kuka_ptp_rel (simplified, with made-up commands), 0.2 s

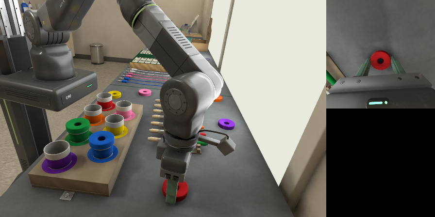R joints 22 68 56 0 56 -22, 644 -303 16, 0 0 -100, 0 -100 0, 58. Torso joints 458. Camera 693 -635 382, -23 86 -46, 95 30 7

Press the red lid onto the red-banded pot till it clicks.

PTP_REL {A1 -0.07, A2 -2.03, A3 1.02, A4 0.00, A5 1.00, A6 0.07}
GRIP(42.6)
